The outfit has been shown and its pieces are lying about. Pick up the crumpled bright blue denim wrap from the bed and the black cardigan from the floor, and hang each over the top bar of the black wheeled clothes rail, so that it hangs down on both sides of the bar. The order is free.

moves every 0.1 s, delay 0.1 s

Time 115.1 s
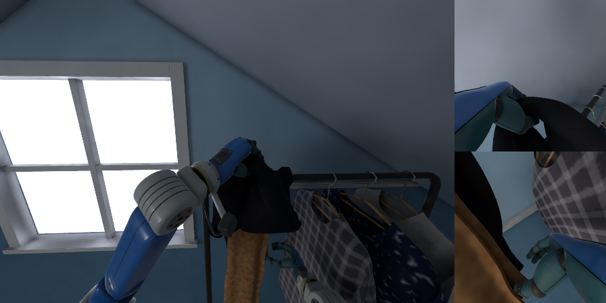C514 R545634370423527558560500580050t515514624i521579625m504579625e579641242 L520530337562545565469589467002t516458623i522443627m504439624e437600302 E497514

R484498497500495500500
R485498497500495500500
R488498498500496500500
R492499498
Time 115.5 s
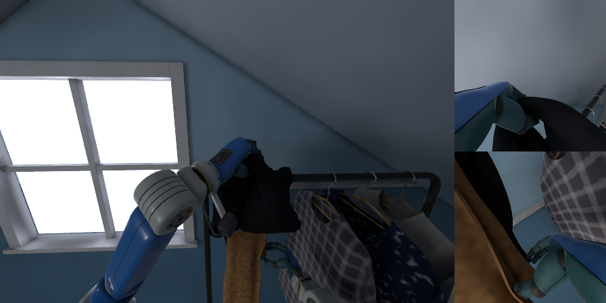C514 R540634369419527553555500584050t515514624i521579625m504579625e581641243 L520530337562545565469589467002t516458623i522443627m504439624e437600302 E497514

R496499498500499500500
hold
hold
hold
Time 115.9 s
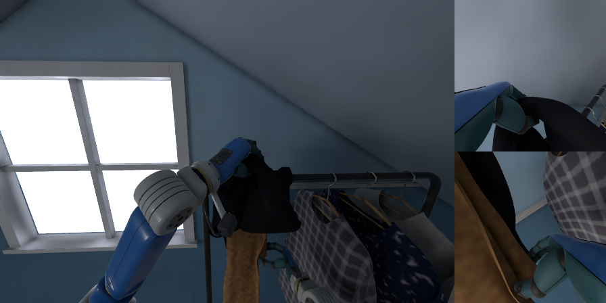C514 R539634369419527552554500584050t515514624i521579625m504579625e581641244 L520530337562545565469589467002t516458623i522443627m504439624e437600302 E497514

hold
hold
R499498499
hold
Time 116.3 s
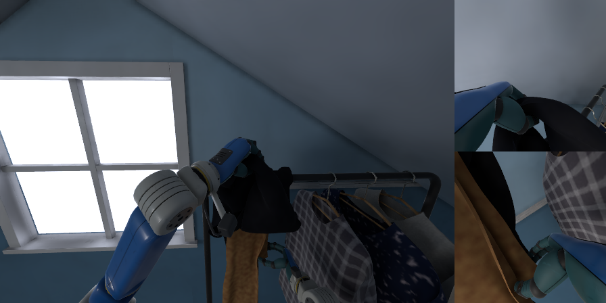C514 R539634369419527552554500584050t515514624i521579625m504579625e581641244 L520530337562545565469589467002t516458623i522443627m504439624e437600302 E497514

hold
hold
hold
hold
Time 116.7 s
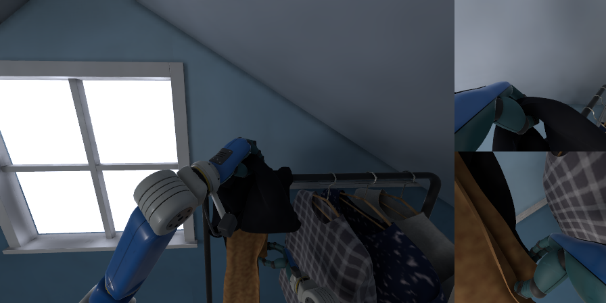C514 R539634369419527552554500584050t515514624i521579625m504579625e581641244 L520530337562545565469589467002t516458623i522443627m504439624e437600302 E497514

hold
hold
hold
hold
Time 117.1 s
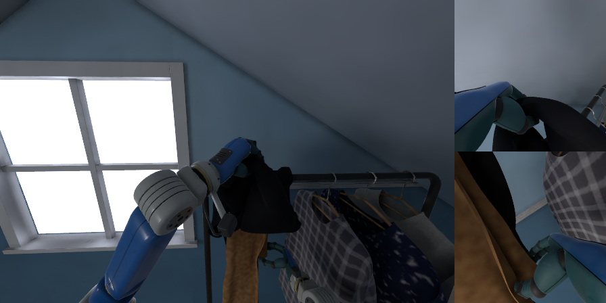C514 R539634369419527552554500584050t515514624i521579625m504579625e581641244 L520530337562545565469589467002t516458623i522443627m504439624e437600302 E497514

hold
hold
hold
hold
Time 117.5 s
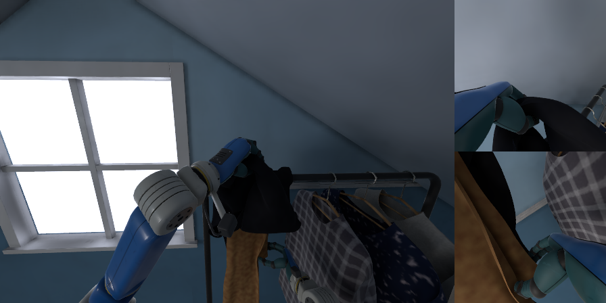C514 R539634369419527552554500584050t515514624i521579625m504579625e581641244 L520530337562545565469589467002t516458623i522443627m504439624e437600302 E497514

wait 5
R496496499t500504500i500498500m500498500
R493494499t500506500i500495500m500495500
R491493499t500506500m500495500
R491494498t500505500i500495500m500495500
R494495498t500504500i500495500m500495500
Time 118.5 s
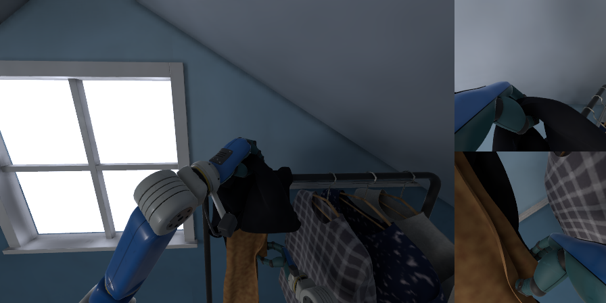C514 R537633369419527552554500584040t515520624i521575625m504575625e578641244 L520530337562545565469589467002t516458623i522443627m504439624e437600302 E497514

Rt500504500i500495500m500495500
R499498499t500504500i500495500m500495500
Rt500504500i500495500m500495500
Rt500504500i500495500m500495500
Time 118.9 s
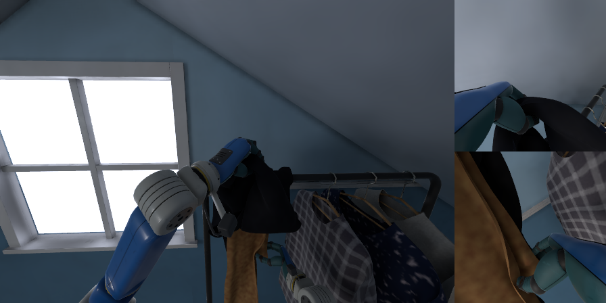C514 R536632369419527552554500584031t515524624i521569625m504570625e578641244 L520530337562545565469589467002t516458623i522443627m504439624e437600302 E497514

Rt500504500i500495500m500495500
Rt500504500i500495500m500495500 L499503498499500501500
Rt500505500i500495500m500495500 L499510497498501502500
Rt500505500i500495500m500495500 L499520496496502504500
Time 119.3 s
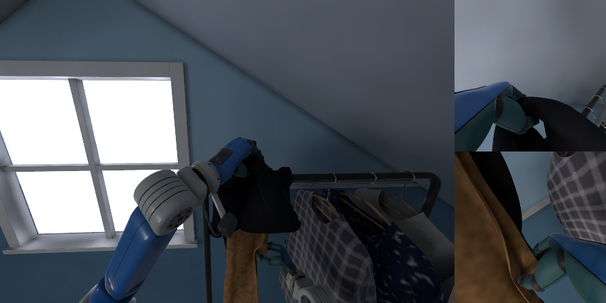C514 R536632369419527552554500584020t515528624i521563625m504563625e578641244 L520531337561546564468589467002t516458623i522443627m504439624e437600302 E497514

Rt500505500i500495500m500495500 L500527495494502506500
Rt500505500i500495500m500495500 L500533494493502507500
Rt500505500i500495500m500495500 L500536494493502508500
Rt500505500i500494500m500495500 L499539495493502507500
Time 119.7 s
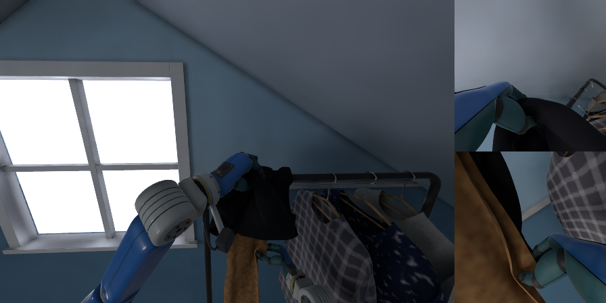C514 R536632369419527552554500584008t515534624i521557626m504557626e578641244 L520541336559555559461584462002t516458623i522443627m504439624e434603300 E497514

Rt500505500i500494500m500494500 L499539495493501507500
Rt500506500i500494499m500494500 L498540496493500506500
Rt500507499i500493498m500493499 L498541497494499506500
Rt501512497i499491497m501495498 L497541498495498505500
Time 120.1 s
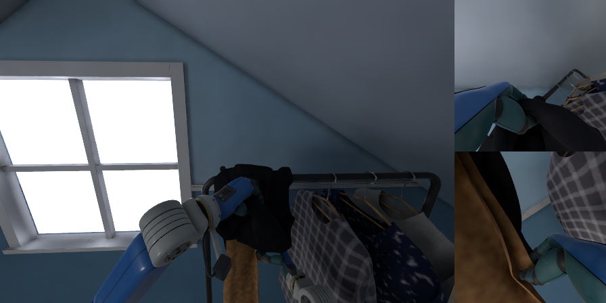C514 R536632369419527552554500584002t515536626i521553626m504552627e578641244 L520560334554566552453575454002t516458623i522443627m504440624e429611293 E497514

Rt503527489i498481492m501490494 L497541498496498504500
Rt505539480i497473486m501486491 L497540498496498504500
Rt505541478i497471485m501484491 L497540499496498504500
L497538499496498504500
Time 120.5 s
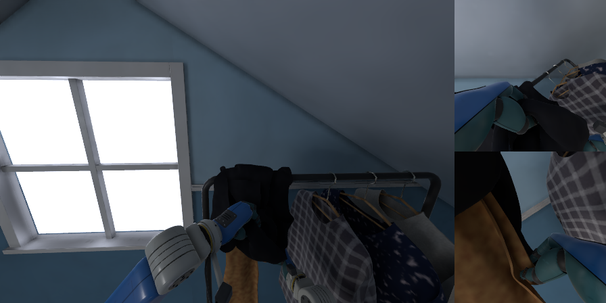C514 R536632369419527552554500584000t515537625i520552626m505552627e578641244 L519575334549572550450570449002t516459623i522443627m504440624e427618287 E497514

Ri497472485 L497537500496498503500
L497535501496498503500
Rt505541478 L498532502497498503500
L498530502497498503500
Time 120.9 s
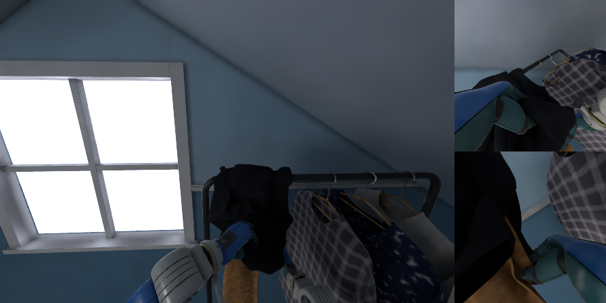C514 R536632369419527552554500584000t515537625i521551626m505551627e578641244 L518591335544576547448565444002t516459623i522443627m504440623e424624279 E497514

L498528503497498503500
L498527503497498503500
L499526504497499503500
L499526504497499503500
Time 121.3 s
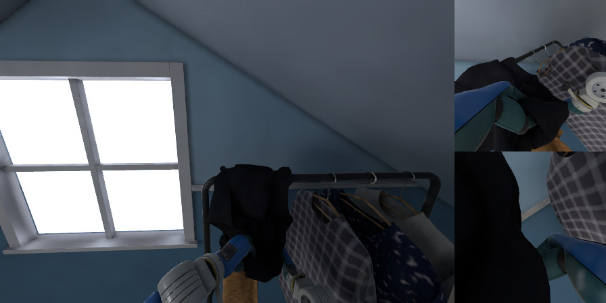C514 R536632369419527552554500584000t515537625i521551626m505551627e578641244 L517604336539580545447560440002t516459623i522443627m504440623e422628273 E497514

L498526503497499502500
L498525503497498502500
L499523503497498502500
L499519502497499502500
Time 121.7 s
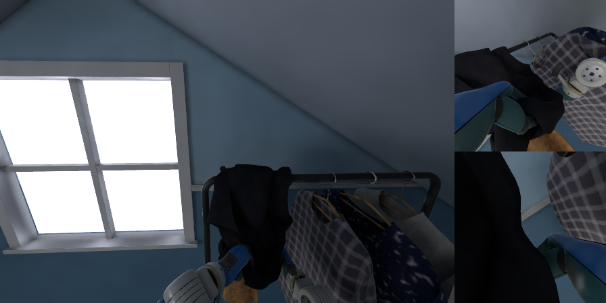C514 R536632369419527552554500584000t515537625i521551626m505551627e578641245 L517615338535583543447556436002t516459623i522443627m504440623e422630269 E497514

L499516501498499502500
L499510501
hold
L499501499499500500500
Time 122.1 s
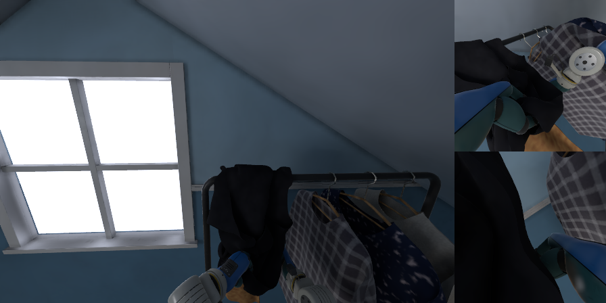C514 R536632369419527552554500584000t515537625i521551626m505551627e578641245 L517621339533585542446553435002t516459623i522443627m504440623e422631268 E497514

hold
hold
hold
hold
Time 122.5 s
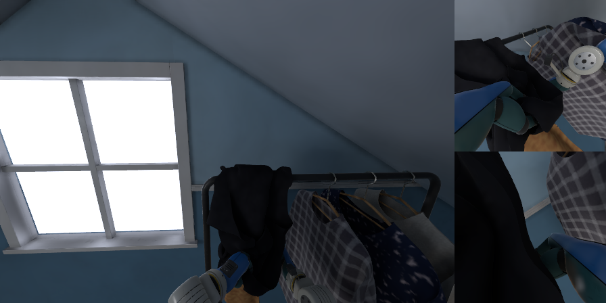C514 R536632369419527552554500584000t515537625i521551626m505551627e578641245 L517621339533585541446553434002t516459623i522443627m504440623e422631268 E497514

hold
hold
hold
R499502499
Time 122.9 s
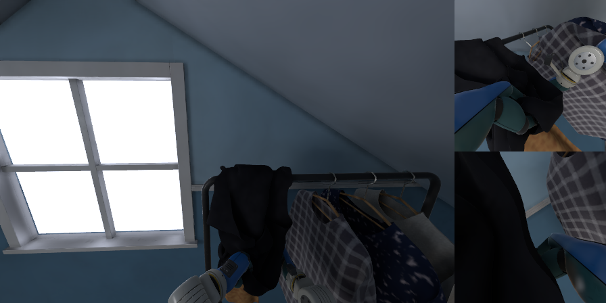C514 R536632369419527552554500584000t515537625i521551626m505551627e578641245 L517621339533585541446553434002t516459623i522443627m504440623e422631268 E497514

R499505499
R499509499
R500511499
R500514499500499499500
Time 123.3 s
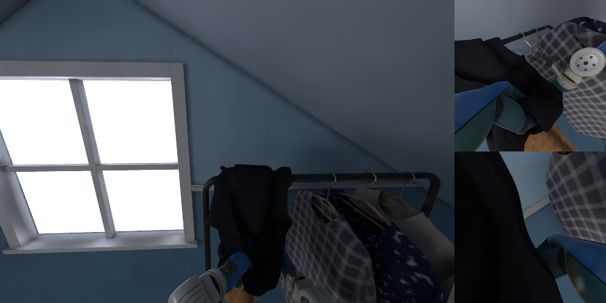C514 R536634369419526552554500584000t515537625i521551626m505551627e578642244 L517621339533585541446553434002t516459623i522443627m504440623e422631268 E497514

R500516500
R499518500 L500499500
R500519500500500500500
R500519499
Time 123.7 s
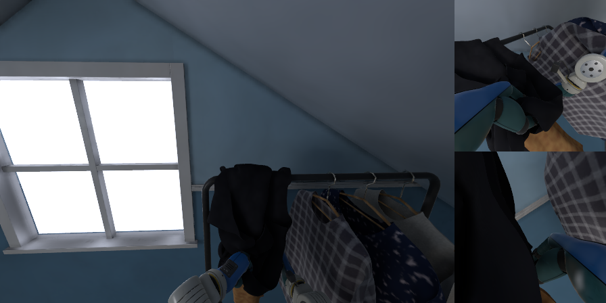C514 R536639370418526551553500585000t515537625i521551626m505551627e579641244 L517621339533585541446553434002t516459623i522443627m504440623e422631268 E497514

R500519499
R500520499
R500520500
R500522500
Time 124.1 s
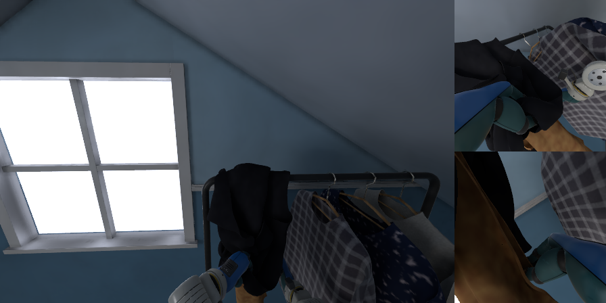C514 R536646370418526552553499585000t515537625i522551626m505551627e581641244 L517621340534584542447554435002t516459623i522443627m504440623e422631269 E497514

R500522500
R500522500
R500522500
R500521500
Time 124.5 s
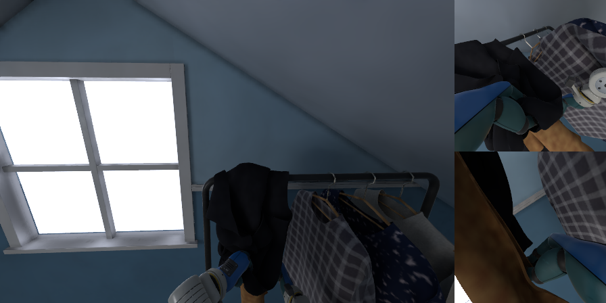C514 R536652371418525552553499585000t516537625i522551626m505551627e582640245 L517620340534584542447554435002t516459623i522443627m504441623e422631269 E497514

R501520500
R501518500
R501515500
R501512500
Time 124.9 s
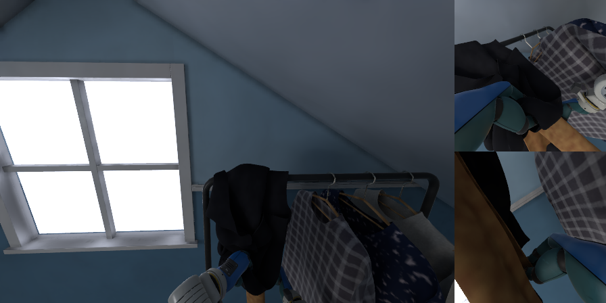C514 R536656371418525552553499585000t516538625i522551626m505551627e583640246 L517620340534584542447554435002t516459623i522443627m504441623e422631269 E497514

hold
R500508499
hold
hold
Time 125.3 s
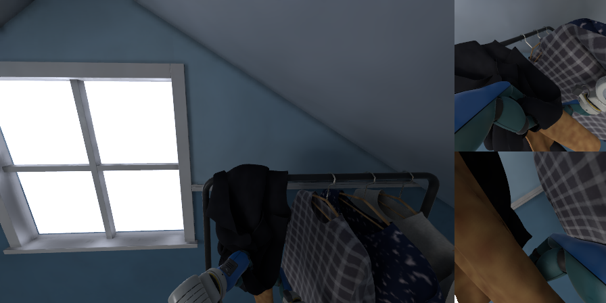C514 R536658371418525552553499585000t516538625i522551626m505551627e583640246 L517620340534584542447554435002t516459623i522443627m504441623e422631269 E497514

hold
hold
hold
hold
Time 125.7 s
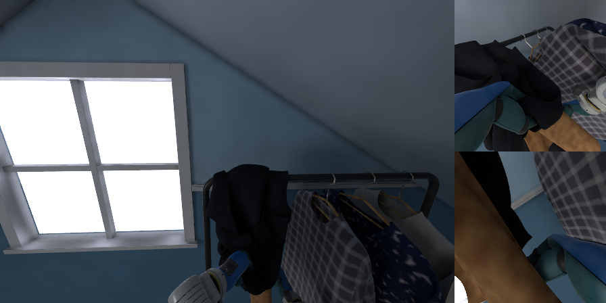C514 R536658371418525552553499585000t516538625i522551626m505551627e583640246 L517620340534584542447554435002t516459623i522443627m504441623e422631269 E497514

hold
hold
hold
hold
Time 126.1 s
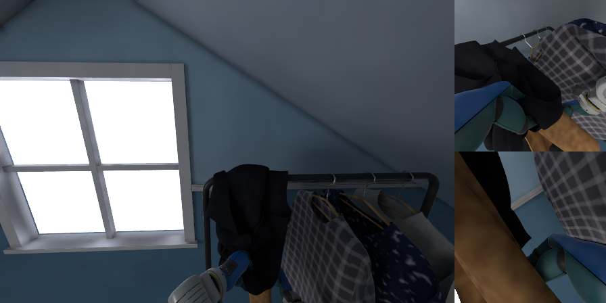C514 R536658371418525552553499585000t516538625i522551626m505551627e583640246 L517620340534584542447554435002t516459623i522443627m504441623e422631269 E497514

hold
hold
hold
hold
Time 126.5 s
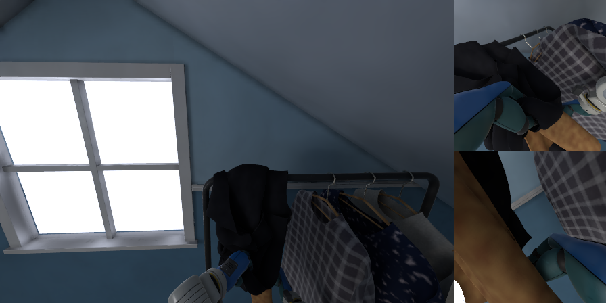C514 R536658371418525552553499585000t516538625i522551626m505551627e583640246 L517620340534584542447554435002t516459623i522443627m504441623e422631269 E497514

hold
R501503499
R501500499t503532484i497480490m500491493
Rt500509495i499502499m499506497
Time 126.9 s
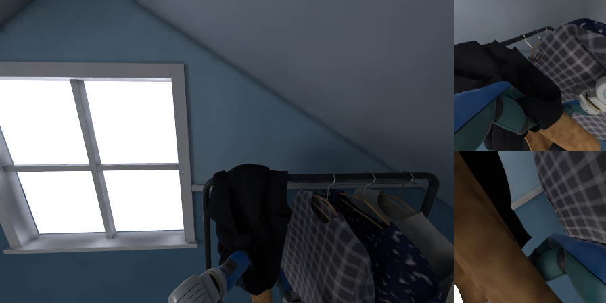C514 R536657371418525552553499585000t516538625i522551626m505552627e583640246 L517620340534584542447554435002t516459623i522443627m504441623e422631269 E497514

R500503500t499488499i499516500m499515499
Rt499482500i499520499m500519500
Rt497478500i499520498m500517500
Rt499489500i500510499m500509500
